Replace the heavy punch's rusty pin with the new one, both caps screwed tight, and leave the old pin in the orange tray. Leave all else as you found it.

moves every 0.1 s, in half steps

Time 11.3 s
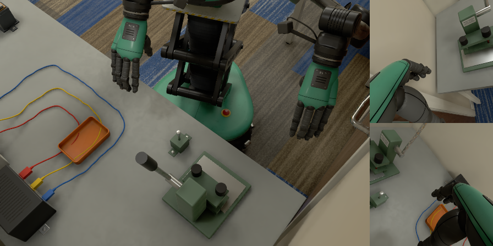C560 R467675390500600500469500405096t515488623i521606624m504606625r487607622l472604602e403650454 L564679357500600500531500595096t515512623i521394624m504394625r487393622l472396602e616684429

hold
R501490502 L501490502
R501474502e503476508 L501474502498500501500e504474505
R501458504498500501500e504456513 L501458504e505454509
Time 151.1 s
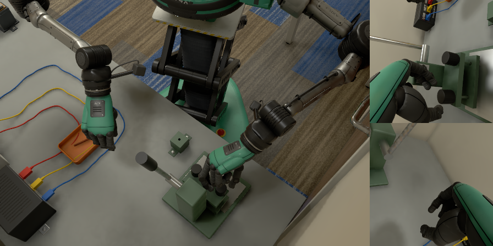C560 R448698351500600493500493400014t515527624i515567625m506544574r491540566l479539559e389659441 L517706322495587452599509506037t515479624i524427625m506427625r490460566l478460559e607670399

L503536501t501493499i499504499m500504499r500500499
L503522501t500502501i500499501m500499501r500500501
Lm500499500
hold
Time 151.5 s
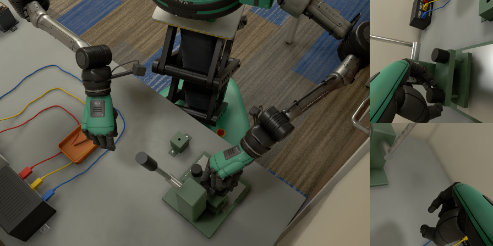C560 R448698351500600493500493400014t515527624i515567625m506544574r491540566l479539559e389659441 L518713323495587452599509506033t515477624i524429626m506429625r490460566l478461559e607671400

Li500499500m500499500
Lt500501500
hold
L499498498
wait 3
L499498503t500494500i500506500m500505500
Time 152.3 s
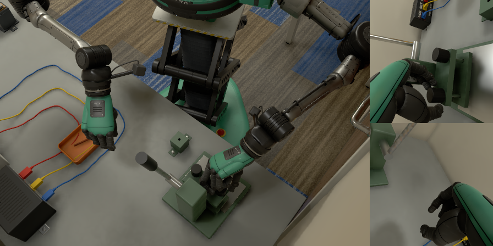C560 R448698351500600493500493400014t515527624i515567625m506544574r491540566l479539559e389659441 L518712322495587452599509506035t515478625i524428626m506428625r490460566l478461559e607671400

L499500503502502499500
L501500502500504500500i500506500m500505500
L503500501500508500500t500495500i500505500m500505500
L503498501500516500500t500492498i500505499m500504499r500500499
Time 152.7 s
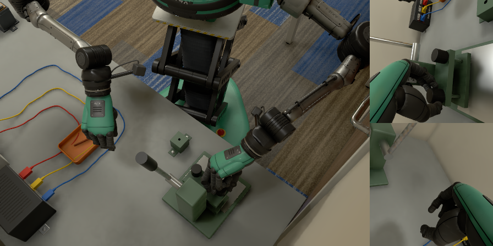C560 R448698351500600493500493400014t515527624i515567625m506544574r491540566l479539559e389659441 L518712323494588452600508502024t515472625i524434626m506433626r490460566l478461559e607671400

L502500499500528500500t502474491i498513496m499512495r500500497l501499498
L506500498500550500500t504461481i497520492m499519490
L507498496500572500500t504465484i497518493m499517492r500500497l501499497
L506498494500586500500t503465484i497520492m500519491r500500497
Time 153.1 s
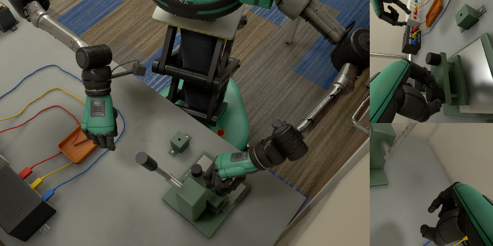C560 R448698352500600493500493400014t515527624i515567625m506544574r491540566l479539559e389659441 L518713323480588457596508472019t516469624i523435625m506434625r490460563l479460557e604674397

L506498492498592501500t502467485r500500497l500500498
L503498491498594501500t501470487i498519493m500518492r500500497l500500498
L503498491498596501500t500473489i498516494m499516493r500500497l500500498
L501500491498594501500t498476491i498515495m499514494l500499498
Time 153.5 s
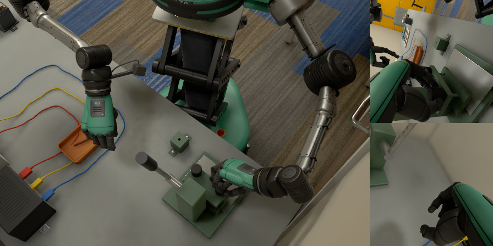C560 R448698351500600493500493400014t515527624i515567625m506544574r491540566l479539559e389659441 L519713322455587481552508415019t519469624i524435626m507434626r490460559l479460554e585678385

L499500492499590498500t496479493i498514496m499513495r500499497l500499498
L501498496501566497500t495481494l500499498
L502498499501534497500i498516495m499511495l500499498
L503498501499510498500t493482494r499499499
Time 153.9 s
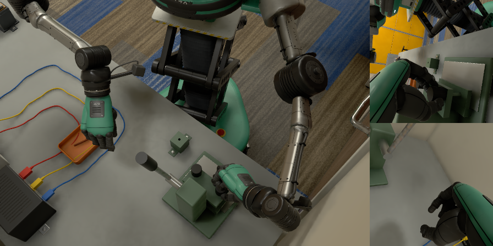C560 R448698351500600493500493400014t515527624i515567625m506544574r491540566l479539559e389659441 L518712321451587500517509402019t521469624i523433626m506436626r490459557l478459552e565671375

L503498501500494500500t492482494i498515495
Lt491482494r499499499
Lm501510495r500498499
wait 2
Rt500494500i500506500 Lt495491498i500508498m500505498
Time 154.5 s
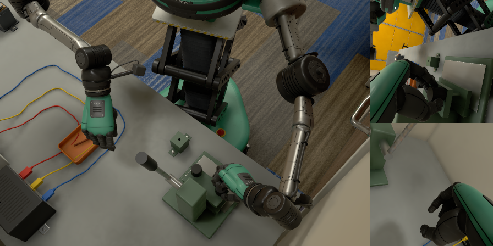C560 R448698351500600493500493400014t515527624i515567625m506544574r491540566l479539559e389659441 L518712321452587498521509403020t519469624i523433626m506435626r490457556l478458551e566672376

Rt500488500i500512500 Lt499500500i500501500m499500500r500501500
Rt500483500i500516500 Lt500501500i500499500m499499500
Rt500482500i500517500 Lt500502500i499498500m500499500
Rt500483500i500516500 Lt499502500i499498500m500498500
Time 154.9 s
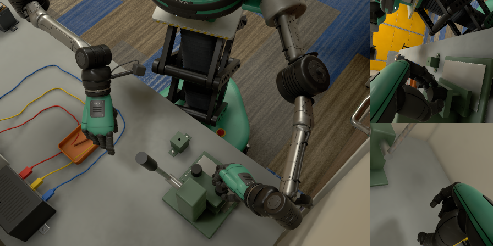C560 R448698351500600493500493400038t515511625i515584625m506544574r491540566l479539559e389659441 L518712321451587498521509403024t520471624i524431626m505433627r490458556l478458551e566672376

Lt499502500i500498500m500498500
Lt498508500i500494499m500491499r500500503l500500502
Lt497514500i500489499m501486498r500501504l500501503
Lt497518500i500485499m501484499r500503505l501502506
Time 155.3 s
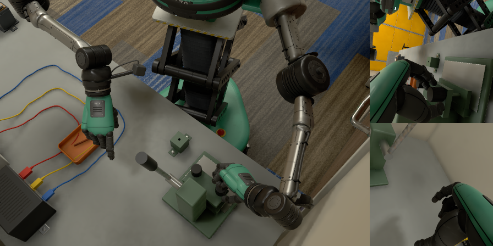C560 R448698351500600493500493400054t515499625i515594625m506544574r491540566l479539559e389659441 L518712321451587498520509402033t519476624i523427626m505428626r490458557l478459552e566672375

Lt497519500i500483500m501484500r500501506
Lt498516500i501486500m500486500l500500503
Lm500491500r500499503l500500502
Lr500500502l500500502
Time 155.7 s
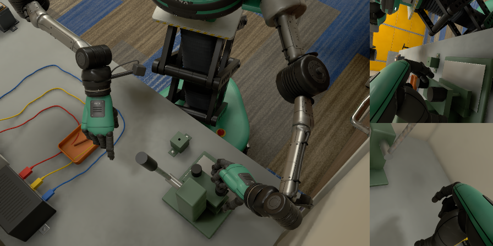C560 R448698351500600493500493400054t515499625i515594625m506544574r491540566l479539559e389659441 L518712321451587498520509402077t515499624i524407626m506407625r490459564l478460558e566672375

Lt500502500i500499500
L501496502r500500501
L501488502r500500501
L501476502
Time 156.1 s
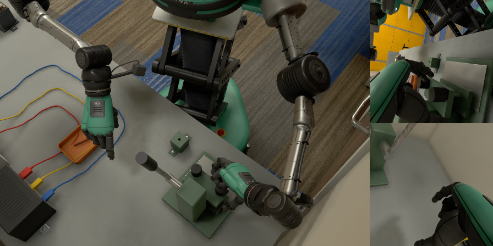C560 R448698351500600493500493400054t515499625i515594625m506544574r491540566l479539559e389659441 L518711322451587498520509402080t515501624i524406626m506406625r490460566l478460559e566672376

L500466500
L503460509498490501500
L508458525497472499500
L518458541497456497500
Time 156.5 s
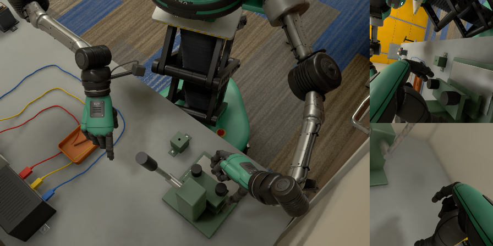C560 R448698351500600493500493400054t515499625i515594625m506544574r491540566l479539559e389659441 L519703324453588491532507406080t515501624i524406626m506406625r490460566l478460559e574673378

L522460554497442497500e631514566
L521466565497434497500e639496583
L521470569497430497500e634472595
L519470570497428497500e621444599
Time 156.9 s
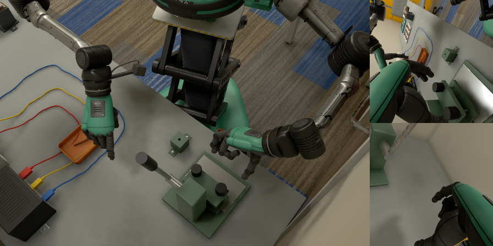C560 R448698351500600493500493400054t515499625i515594625m506544574r491540566l479539559e389659441 L524696335466588468571502430080t515501624i524406626m506406625r490460566l478460559e600672393

L518472566497430497500
L514478554499444498500
L508486537499462498500
L504494518500480500500
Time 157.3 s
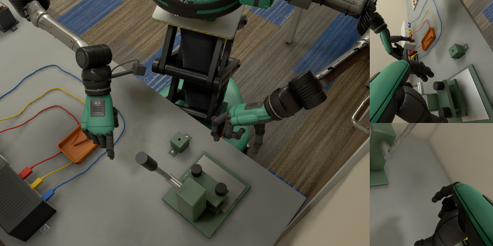C560 R448698352500600493500493400054t515499625i515594625m506544574r491540566l479539559e389659441 L527692345481588457591499459080t515501624i524406626m506406625r490460566l478460559e616657409

hold
L500500500
hold
hold
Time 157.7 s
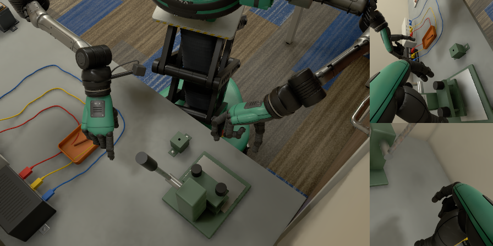C560 R448698351500600493500493400054t515499625i515594625m506544574r491540566l479539559e389659441 L527692345481588457592500460080t515501624i524406626m506406625r490460566l478460559e617655410

hold
hold
hold
hold
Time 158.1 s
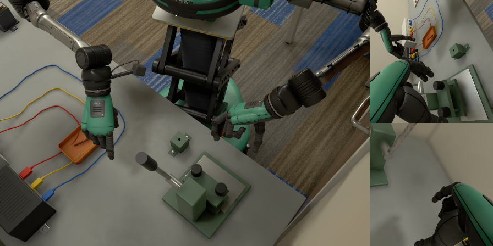C560 R448698351500600493500493400054t515499625i515594625m506544574r491540566l479539559e389659441 L527692345481588457592500460080t515501624i524406626m506406625r490460566l478460559e617655410

hold
hold
hold
hold
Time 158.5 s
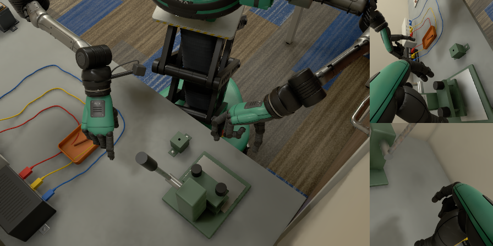C560 R448698351500600493500493400054t515499625i515594625m506544574r491540566l479539559e389659441 L527692345481588457592500460080t515501624i524406626m506406625r490460566l478460559e617655410

done
